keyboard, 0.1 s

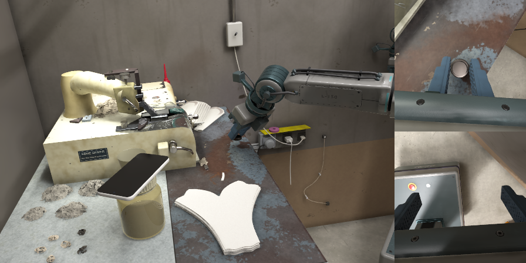R 774 472 1420, 0 100 0, 60 0 80, 110. L 80 406 904, -37 79 49, 80 0 60, 26. Camera 1212, -3 40 92, 100 8 0

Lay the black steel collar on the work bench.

L> f6 s1 x6
